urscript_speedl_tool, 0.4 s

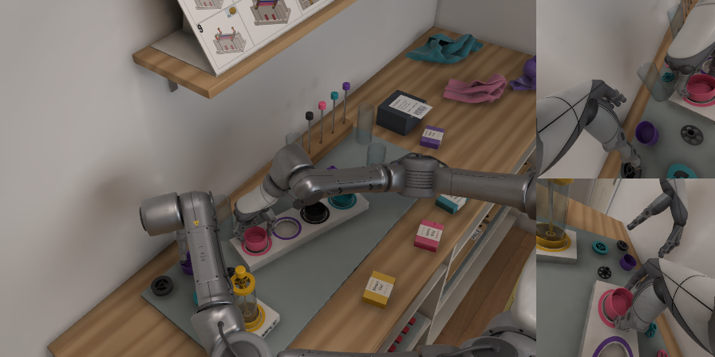R -96 1010 847, 0 100 0, -98 0 -18, 35, tips 13 15 134, 17 83 135, 7 49 68, -11 47 60. L -259 950 798, 0 100 1, 18 1 -98, 104, tips 9 10 133, 25 -112 135, 7 -113 135, -11 -113 131. Base. Camera 1084, -4 69 72, 100 6 0

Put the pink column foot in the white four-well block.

speedl(in_tool([0.002, -0.001, 0.037, 0.00, 0.00, 0.00]), a=5) # right
rq_move(207) # right
set_thumb([0.000, 0.000, 0.000]) # right
set_index([0.000, 0.000, 0.000]) # right
set_middle([0.000, 0.000, 0.000]) # right
set_ring([0.000, 0.000, 0.000]) # right
speedl(in_tool([0.000, 0.000, 0.000, 0.00, 0.00, 0.00]), a=5) # left
rq_move(0) # left
set_thumb([0.000, 0.000, 0.000]) # left
set_index([0.000, 0.000, 0.000]) # left
set_middle([0.000, 0.000, 0.000]) # left
set_ring([0.000, 0.000, 0.000]) # left
set_base([0.000, 0.000, 0.000])
